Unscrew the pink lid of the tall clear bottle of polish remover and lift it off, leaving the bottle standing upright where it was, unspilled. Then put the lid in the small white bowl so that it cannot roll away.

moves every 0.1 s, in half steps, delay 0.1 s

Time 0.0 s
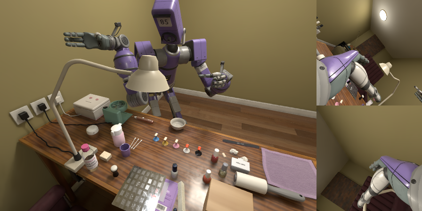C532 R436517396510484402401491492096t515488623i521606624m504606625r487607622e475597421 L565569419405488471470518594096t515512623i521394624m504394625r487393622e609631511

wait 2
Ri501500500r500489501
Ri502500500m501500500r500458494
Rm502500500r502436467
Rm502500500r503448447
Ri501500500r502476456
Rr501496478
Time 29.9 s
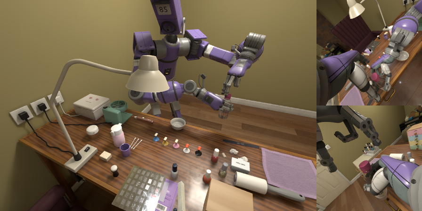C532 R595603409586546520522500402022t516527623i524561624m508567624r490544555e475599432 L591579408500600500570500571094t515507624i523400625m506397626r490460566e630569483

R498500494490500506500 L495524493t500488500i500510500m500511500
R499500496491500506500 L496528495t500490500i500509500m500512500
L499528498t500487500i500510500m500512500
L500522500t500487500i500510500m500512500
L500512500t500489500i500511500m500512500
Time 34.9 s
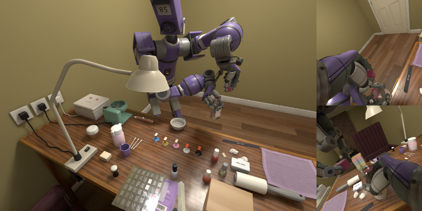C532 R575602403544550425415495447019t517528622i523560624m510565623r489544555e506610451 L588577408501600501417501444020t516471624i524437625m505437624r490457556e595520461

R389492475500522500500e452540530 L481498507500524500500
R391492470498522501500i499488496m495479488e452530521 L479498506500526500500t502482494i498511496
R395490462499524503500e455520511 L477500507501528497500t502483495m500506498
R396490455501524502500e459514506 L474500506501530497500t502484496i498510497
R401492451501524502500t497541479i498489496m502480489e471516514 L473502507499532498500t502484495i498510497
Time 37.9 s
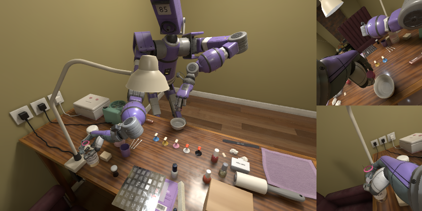C532 R427621346441554440426492567018t517528622i524560623m511564623r489544555e471598432 L532616418491599486551516584020t514471624i524437626m505437624r490457556e614540465

R496534501 L499530498498512501500t501487496
R501522502 L500518500500508500500
R500508500 L500508500
Lt503485496
Lt503483495i498509497m499506497
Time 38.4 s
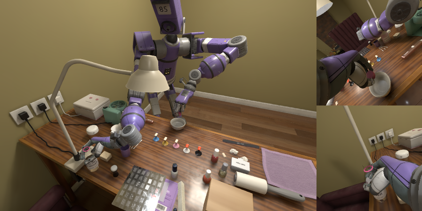C532 R426628347440554440426492567018t517528622i524560623m511564623r489544555e472597432 L532621418490599487559517579020t514472624i524437625m507437624r490457556e615543465

hold
Rt497532487i499492498m494483491
R501500502t498511497i500497499m497494498 L500508500t503481495i498510497m500507498
R503498501t500499500i500501500m501500500 L500518500t504480494i498511497m500508497
R503498503t500499500m502501500r500500501 L500528500
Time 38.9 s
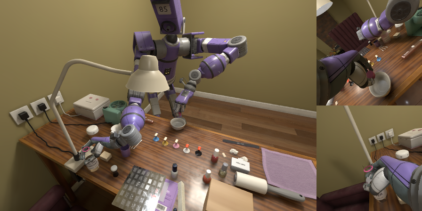C532 R426628347441554440426492567020t518528622i524560624m509565624r489543555e471597432 L532622418490599487559517579020t514472624i524437625m506437624r490457556e615543465

R503496503t499499500i499501500m502502499 L500532500t503481494i498512496
R504496505t499499499i500502500m501502499 L498536501t502483495i498511496m500507497
R506494504t499496500i500508501m501506500r500499502 L500538500e497534497
R512482508t498488501i501515502m500512501r501496504 L500538500t502485496i498510497m500506498e497530497
R517466515t497481501i501520501m498515501r500498505 L500536500e497532499
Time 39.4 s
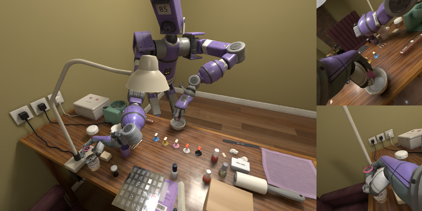C532 R427627348441554440426492567031t518522623i524566624m512570624r489543556e471600433 L532631418490599487559517579019t515471624i524437625m506437624r490457556e614553464

R523446521t498481501i501521501m496517501r500498507 L500532500t502484495e497528499
R527432524t499486501i499517500m496515501r500499506 L500528500e498526501
R531428524i499511500m497510500r500500505 L500524500e498522501
R530430522m498505500e515506505 L500516500e498516501
R524448518i499502500e522508502 L498512501e498510501
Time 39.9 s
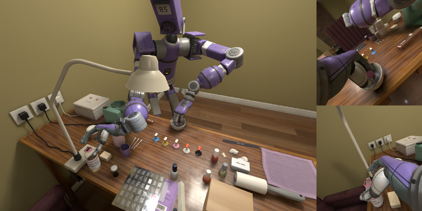C532 R434611353441554440426493567077t515500625i524592625m507592625r490540565e471604437 L532639418490599487559517579020t515471624i523437626m506437624r490457556e614559464

R513466512e520504501 L500506500e500506500
R505484507 L500504500e500504500
R503494501 Le500502500
hold
hold
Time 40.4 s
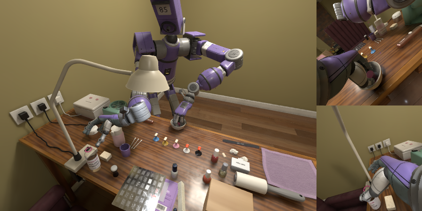C532 R437605356441554441426492567078t515500625i523593625m507593625r490541566e474605437 L531640418490599487559517579020t515471624i523437626m506437624r490457556e614560464

Lt502488497i499508498m500505498
Lt501496499i500503499m500502499
Lt500501500i500499500m500499500
Lt500501500i500499500
Lt500502500i499498500m500497500
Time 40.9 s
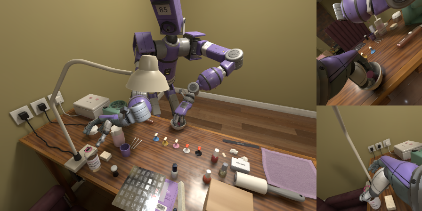C532 R437605355441554441426492567078t515500625i523593625m507593625r490541566e474605437 L531640418490599487559517579022t515473624i524435626m506436624r490457556e614560464

Li500498500
Lt500502500
Lt500503500i500499500m500496501
L500498500
L501486502t500504500m500495501
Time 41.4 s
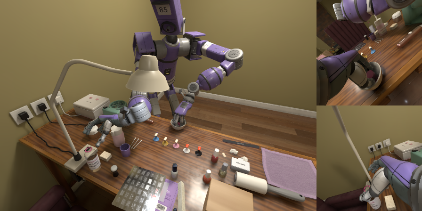C532 R437605355441554441426492567078t515500625i523593625m507593625r490541566e474605437 L531640418490599487559517579023t515472624i524433626m506436624r490457556e614560464

L501468502
L504440505t500504500m500496501e508448503
L507418508t500499500i500499500m500500501r500501504e509426507
L509402512m500501500r500501505e512412514
Re502500499 L512400514500500500500r500501505e513406521
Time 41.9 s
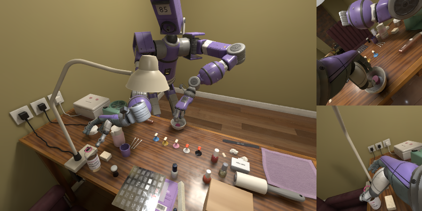C532 R437605355440554441426492567078t515500625i523593625m507593625r490541566e474604437 L533626419490599487559517579029t515476624i523433626m506431625r490458558e616546466

L510420513r500501505e508422520
L509448512r500501505e505446517
L504468505
hold
L500500500
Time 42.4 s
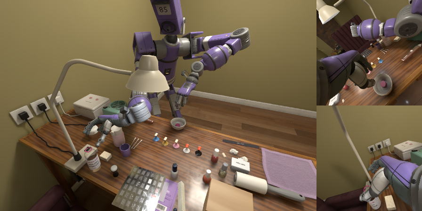C532 R437605356441554441426492567078t515500625i523593625m507593625r490541566e474605437 L534611422490599486559517579027t515474624i523432626m506432625r490460565e618533469

hold
hold
hold
hold
hold
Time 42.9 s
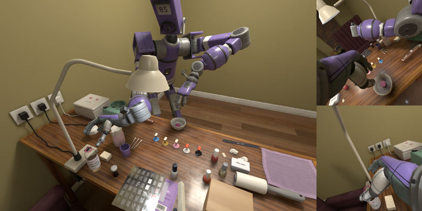C532 R437605356441554441426492567078t515500625i523593625m507593625r490541566e474605437 L534611422490599487559517579027t515474624i523432626m506432625r490460566e618533469

hold
hold
hold
hold
hold
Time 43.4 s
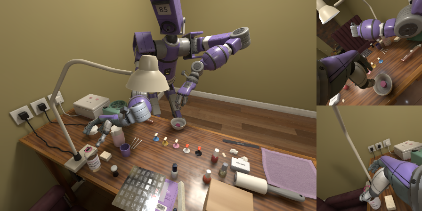C532 R437605356441554441426492567078t515500625i523593625m507593625r490541566e474605437 L534611422490599487559517579027t515474624i523432626m506432625r490460566e618533469

done
